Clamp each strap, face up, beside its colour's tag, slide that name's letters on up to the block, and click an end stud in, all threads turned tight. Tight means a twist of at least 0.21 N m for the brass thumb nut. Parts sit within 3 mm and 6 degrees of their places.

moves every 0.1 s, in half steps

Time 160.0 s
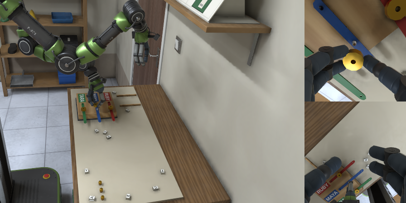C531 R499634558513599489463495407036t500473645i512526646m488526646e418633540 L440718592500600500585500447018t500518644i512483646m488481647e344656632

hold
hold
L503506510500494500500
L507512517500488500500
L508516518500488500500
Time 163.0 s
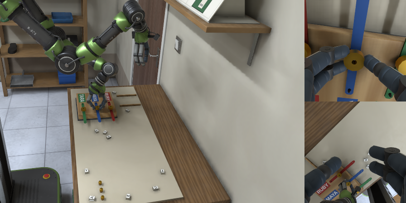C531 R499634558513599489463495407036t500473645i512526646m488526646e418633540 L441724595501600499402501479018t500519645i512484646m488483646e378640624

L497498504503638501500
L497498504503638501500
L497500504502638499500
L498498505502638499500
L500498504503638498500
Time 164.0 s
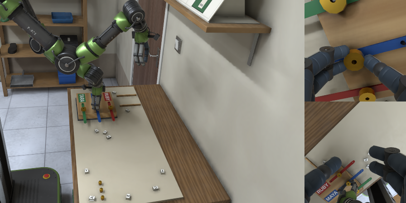C531 R499634558513599489463495407036t500473645i512526646m488526646e418633540 L441724595499600499522501598018t500518645i512484646m488482646e365646618

L501500502501638497500
L501500502501638497500
L500500500500638496500
L500500500500638496500
L500500500500634496500
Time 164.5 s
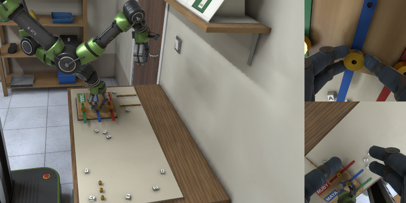C531 R499634558513599489463495407036t500473645i512526646m488526646e418633540 L441724595498600500594502534018t500518645i512484646m488482646e350654627

L499500498498628497500
L500498500498604497500
L500498500498564497500
L500498500498530497500
hold
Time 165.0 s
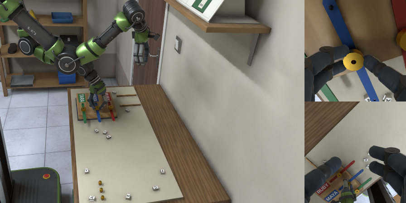C531 R499634558513599489463495407036t500473645i512526646m488526646e418633540 L442724595500600500598500478018t500518645i512484646m488482646e345655631

hold
hold
L498500501500496500500t500491496i500506498m500508497
L498500501500488500500t500496499i500502499m500503499
L498500501500456500500t500501500i500499500m500499500
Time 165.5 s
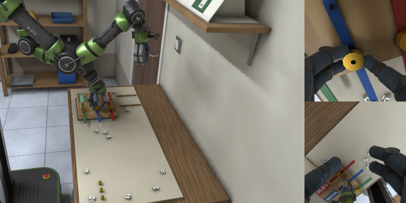C531 R499634558513599489463495407036t500473645i512526646m488526646e418633540 L442724595500600500598500482019t500518645i512483646m488481646e345655631

L497500502500422500500t500502500i500498500m500499500
L497500502500392500500t500504500i500497500m500498500
L498500501502374499500t500504500i500496500m500496500
L500498500502364499500t500505500i500495500
L498498501502360499500t500503500
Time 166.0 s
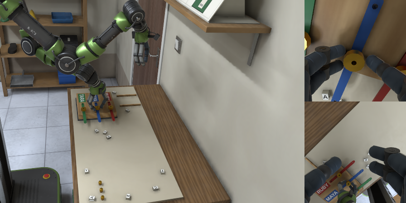C531 R499634558513599489463495407036t500473645i512526646m488526646e418633540 L441724595499600499580501560030t500524645i512478646m488477647e351653626

L498496501502360499500m500499500
L497496502502360499500
L497496499502360499500
L496498500500360500500
L497498502500362500500
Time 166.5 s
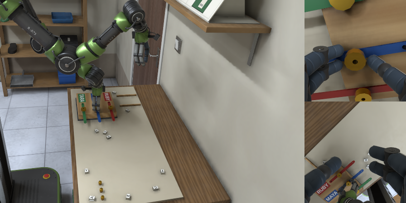C531 R499634558513599489463495407036t500473645i512526646m488526646e418633540 L441724595501600499490501600031t500525645i512476646m488476647e367645617

L497498502501362502500
L497496502501362502500
L497496502499360503500
L497496502498360501500
L497496502498360501500
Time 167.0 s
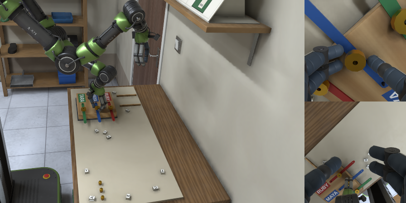C531 R499634558513599489463495407036t500473645i512526646m488526646e418633540 L441724595501600500410501544031t500525645i512476646m488476647e381636616

L497496502500360500500
L496498500499360503500
L497498499498360501500
L497498499498362501500
L498498501498362501500
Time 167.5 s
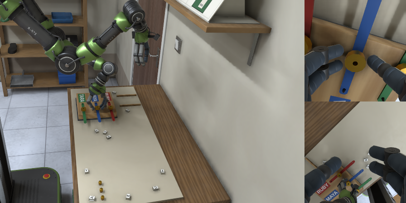C531 R499634558513599489463495407036t500473645i512526646m488526646e418633540 L441724595501600500416501446031t500525645i512476646m488476647e377641625

L497498502498360501500
L497498502498360501500
L497498502498360501500
L498498501499362498500
L496498500499362498500
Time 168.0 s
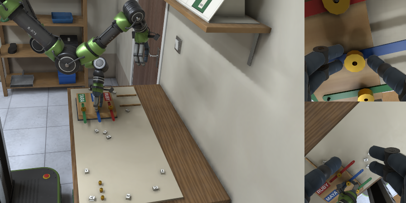C531 R499634558513599489463495407036t500473645i512526646m488526646e418633540 L442724595500600501502501400031t500525645i512476646m488476647e360651631

L497498499499390498500
L497498499497434499500
L500498500499472498500
hold
hold
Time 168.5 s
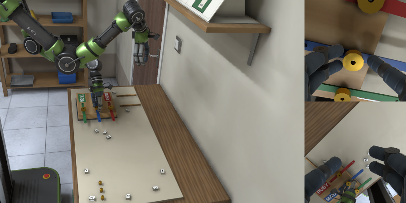C531 R499634558513599489463495407036t500473645i512526646m488526646e418633540 L442724595500600500541500409031t500525645i512476646m488476647e352654632

hold
Lt500495500i500504500m500505500
Lt500488500i500511500m500512500
Lt500497499i500502499m500503499
Lt500498500i500502500m500501500
Lt500496498i500502499m500504498
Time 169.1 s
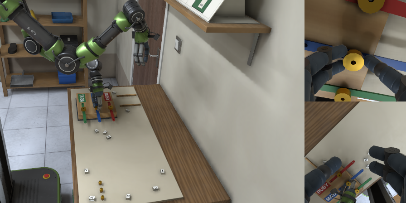C531 R499634558513599489463495407036t500473645i512526646m488526646e418633540 L442724595500600500541500409021t500519645i512481646m488480647e351654632

Lt500490497i500507498m500508498
Lt500486495i500510497m500512497
Li500510497
L497498502500510500500
L494498501500550500500m500511496
L494498501500594500500
L494498501500626500500
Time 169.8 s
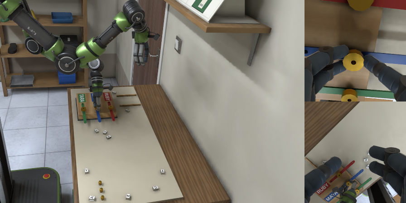C531 R499634558513599489463495407036t500473645i512526646m488526646e418633540 L441724595500600501519501402018t500518645i512483646m488483646e355653632

L495498503498638501500
L495498503498640501500
L495498503498640501500
L495498503501640502500
L496498505501642502500
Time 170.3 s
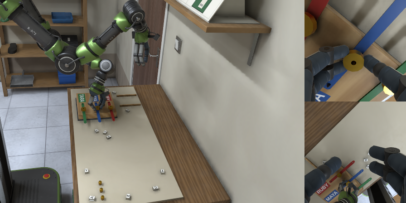C531 R499634558513599489463495407036t500473645i512526646m488526646e418633540 L441724595501600500427501432018t500518645i512484646m488483646e372644627

L496498505501642502500
L496498505501642502500
L496498505501640502500
L498498505503640501500
L498498505502640499500
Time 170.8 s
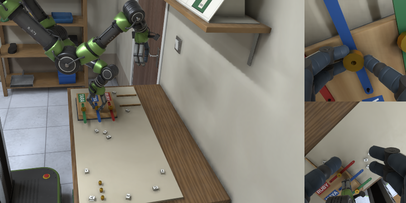C531 R499634558513599489463495407036t500473645i512526646m488526646e418633540 L440724595500600499404501528018t500518645i512484646m488483646e381636618

L498498505502642499500
L500498504502642499500
L500498504502642499500
L501498502502640499500
L501498502501640497500
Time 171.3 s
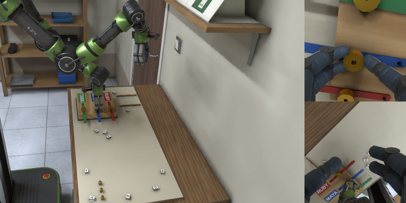C531 R498634558513599489463495407036t500473645i512526646m488526646e418633540 L441724595499600499475501597018t500518645i512484646m488483646e371643616

L501498502501640497500
L501498502501642497500m500509497
L500498500501640497500
L500498500501640497500
L500498500501640497500
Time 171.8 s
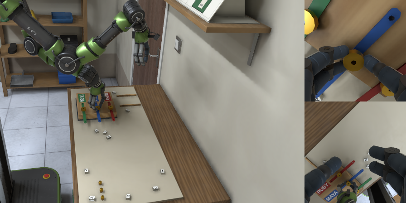C531 R499634558513599489463495407036t500473645i512526646m488526646e418633540 L441724596499600500570501571018t500518645i512484646m488483646e354652624

L499498498499638498500
L499498498499632498500
L499498498499624498500
L499498498498592497500
L497496499498552497500
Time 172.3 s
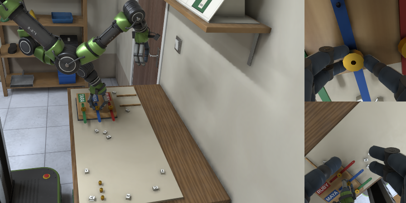C531 R499634558513599489463495407036t500473645i512526646m488526646e418633540 L442724595499600500599501487018t500518645i512483646m488483646e345655631

hold
L498498501
hold
hold
L497496499500498500500t500492497i500506498m500506498
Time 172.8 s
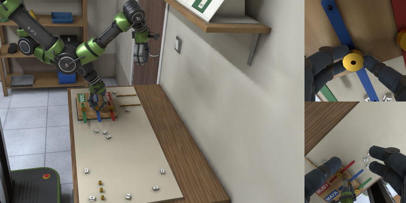C531 R499634558513599489463495407036t500473645i512526646m488526646e418633540 L442724595500600500598500478018t500518645i512483646m488482646e345656631

L497496499500488500500t500498500i500501500m500502500
L496496500500456500500t500501500i500499500m500499500
L496498500500422500500t500502500i500498500m500498500
L496498500500392500500t500503500i500497500m500497500
L497498502500372500500t500503500i500496500m500496500
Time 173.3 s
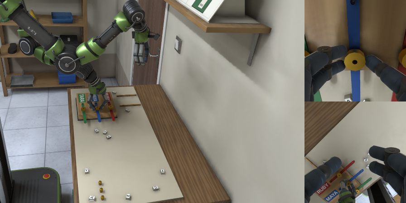C531 R499634558513599489463495407036t500473645i512526646m488526646e418633540 L441724595499600499597501524025t500522646i512480646m488479647e346655629

L499498503502362499500
L499498503502358499500
L498498501502358499500t500502500i500498500
L497498502502360499500m500499500
L497496502501360502500
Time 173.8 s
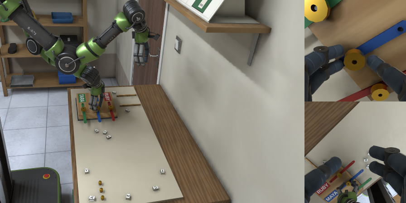C531 R499634558513599489463495407036t500473645i512526646m488526646e418633540 L441724595501600499530500595031t500524646i512477646m488477647e360649620

L497496502501360502500i500499500
L497496502501358502500
L496498500501358502500
L496498500501358502500
L497496502500360500500
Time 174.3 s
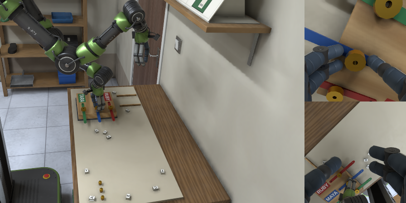C531 R499634558513599489463495407036t500473645i512526646m488526646e418633540 L441724595500600500433500574031t500525646i512476647m488476647e377639615

L497496502500360500500
L497496502498360501500
L497496502498358501500
L497498502498358501500
L498498501498358501500
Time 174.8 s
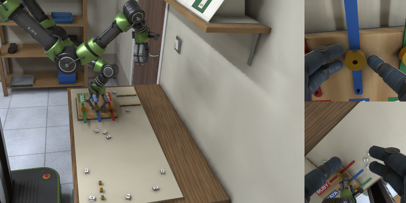C531 R499634558513599489463495407036t500473645i512526646m488526646e418633540 L441724595501600500402501480031t500525646i512476647m488476647e380638621

L496498500498360501500
L497498499498360501500
L496498500498360501500
L497498502498358501500
L497498502498358501500
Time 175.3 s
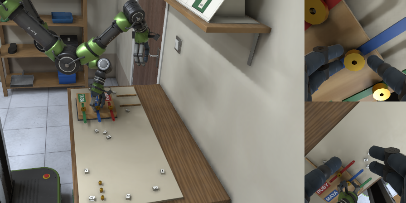C531 R499634558513599489463495407036t500473645i512526646m488526646e418633540 L441724595500600501467501406031t500525646i512476647m488476647e366648630

L498498501497360499500
L498498501499360498500
L498498501499388498500
L497498499499432498500
hold
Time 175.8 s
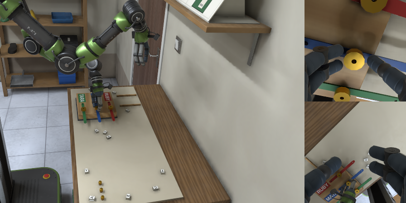C531 R498634558513599489463495407036t500473645i512526646m488526646e418633540 L441724595500600500545500411031t500525646i512476647m488476647e351654632

hold
hold
hold
Lt500495500i500505500m500506500
Lt500488500i500512500m500512500
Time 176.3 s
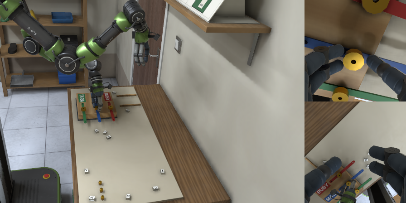C531 R499634558513599489463495407036t500473645i512526646m488526646e418633540 L441724595500600500546500411030t500524646i512477647m488477647e350654633

Lt500496499i500503499m500503499
Lt500497500i500502500m500502500
Lt500495498i500503499m500505498
Lt500490497i500507498m500509498
L498498501t500486495i500511497m500512496
Lt500487495
L498498501500510500500i500510497
L497498502500548500500
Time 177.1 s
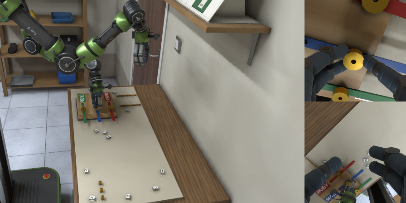C531 R499634558513599489463495407036t500473645i512526646m488526646e418633540 L441724595500600500545500411017t500517645i512483646m488483647e351654632

L497498502500588500500
L497498502500616500500
L498498501500628500500
L497498502498632501500
L497498502498634501500
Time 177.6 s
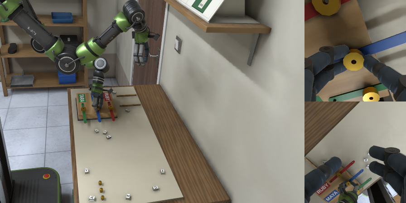C531 R499634558513599489463495407036t500473645i512526646m488526646e418633540 L441724595500600501470501405017t500517645i512483646m488483647e363649630

L497498502498632501500
L497498502498632501500
L497498504501632502500
L497498504501632502500
L497498504501632502500
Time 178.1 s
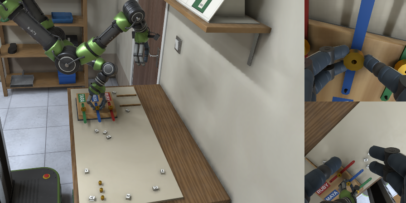C531 R499634558513599489463495407036t500473645i512526646m488526646e418633540 L441724595501600500404501470017t500518645i512484646m488484646e378640623

L497498504501632502500
L497498504502634499500
L497498504502634499500
L497498504502634499500
L499498503502632499500
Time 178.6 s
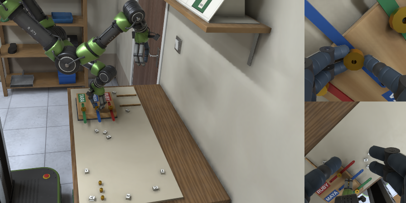C531 R499634558513599489463495407036t500473645i512526646m488526646e418633540 L441724595500600499422501562017t500518645i512484646m488484646e380637616

L499498503502632499500
L499498503502632499500
L499498503502632499500
L499498503501632497500
L499498503501632497500
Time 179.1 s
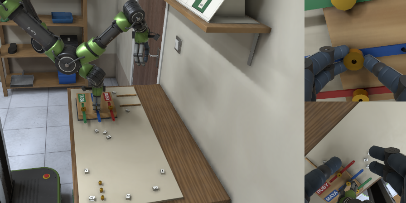C531 R499634558513599489463495407036t500473645i512526646m488526646e418633540 L441724595499600499506501600017t500518645i512484646m488484646e366646618

L499498503501632497500
L500498500501632497500
L500498500501632497500
L498498501501632497500
L498498501499630498500
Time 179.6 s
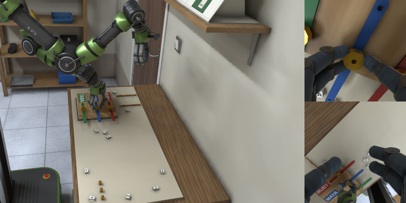C531 R499634558513599489463495407036t500473645i512526646m488526646e418633540 L441724595499600500586501551017t500518645i512484646m488484646e351653626

L498498501499628498500
L500498500499620498500
L500498500500586496500
hold
L498498501499516498500
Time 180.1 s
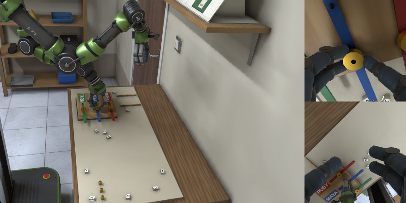C531 R499634558513599489463495407036t500473645i512526646m488526646e418633540 L442724595500600500598500479017t500517645i512483646m488483647e345656631

hold
hold
hold
L499496503500496500500t500493497i500505498m500506498
L499496503500488500500t500499500i500501500m500501500
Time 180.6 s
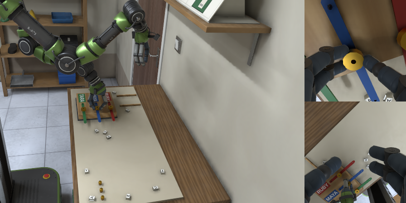C531 R499634558513599489463495407036t500473645i512526646m488526646e418633540 L442724595500600500598500478017t500517645i512483647m488483647e345656631

L497498504500456500500t500501500i500499500m500499500
L497498504500420500500t500503500i500498500m500498500
L497498502500390500500t500504500i500496500m500497500
L497498502500376500500t500505500i500494500m500495500
L498498501502370499500t500505500
